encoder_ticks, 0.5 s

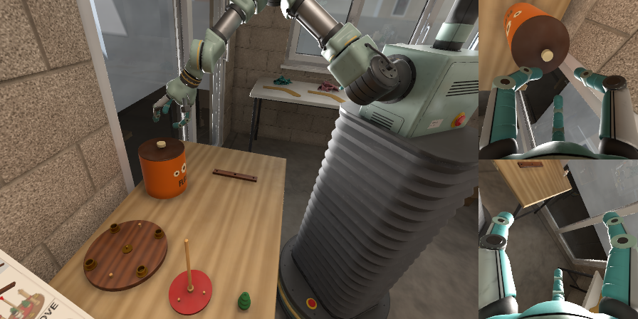R joints 50 56 -34 134 -111 76 -135, 417 -115 1102, 28 77 -57, 95 -13 29, 142, tips 0 -82 147, 71 41 147, -71 41 147. L joints 130 23 118 105 95 34 -36, 350 703 1040, 29 46 -84, -50 82 28, 58, tips 0 37 147, 32 -19 146, -32 -18 147. Torso joints 401. Base. Camera -377 776 1366, 74 -36 -56, -39 -92 7
2612,2682,1661,3572,788,2909,511,142,0,-82,147,71,41,147,-71,41,147,3531,2313,3388,3240,3128,2436,1641,58,0,37,147,32,-19,146,-32,-18,147,401,0,0,2048

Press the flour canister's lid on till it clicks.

done
